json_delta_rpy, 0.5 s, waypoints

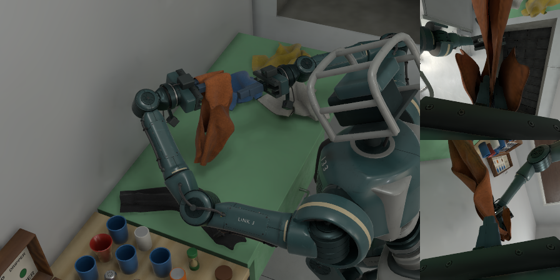R 432 -132 1016, 53 85 5, -84 51 22, 0. L 475 -67 1100, -51 -85 -12, 83 -52 21, 4. Base. Camera -221 1115 2174, 38 -62 -68, -89 -46 -8

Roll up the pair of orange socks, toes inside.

{"right": {"position": {"x": -0.1, "y": -0.1, "z": 0.1}, "rotation": {"roll": -0.1, "pitch": -0.2, "yaw": 0.0}}, "left": {"position": {"x": -4.6, "y": 0.4, "z": -1.9}, "rotation": {"roll": 12.3, "pitch": 18.8, "yaw": 3.2}, "grip": 0.00}, "base": {"forward": 0.5, "left": 0.0, "turn_left": 0.0}}
